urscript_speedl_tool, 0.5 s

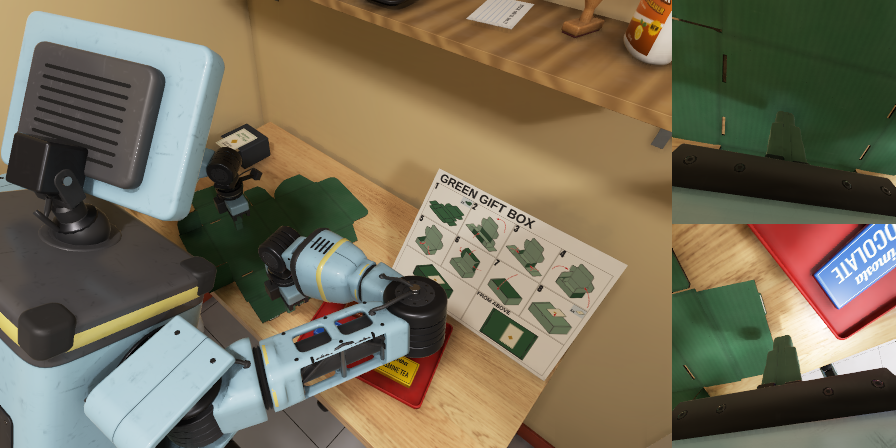R -107 857 552, 0 100 1, 54 1 -84, 0. L -270 866 823, 0 100 1, 53 0 -85, 0. Base. Camera 902, 0 72 69, 100 0 0

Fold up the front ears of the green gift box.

speedl(in_tool([0.005, -0.001, 0.029, 0.00, 0.00, -0.02]), a=5) # right
rq_move(255) # right
speedl(in_tool([-0.002, 0.001, 0.019, 0.00, 0.00, -0.02]), a=5) # left
rq_move(254) # left
set_base([0.000, 0.000, 0.000])
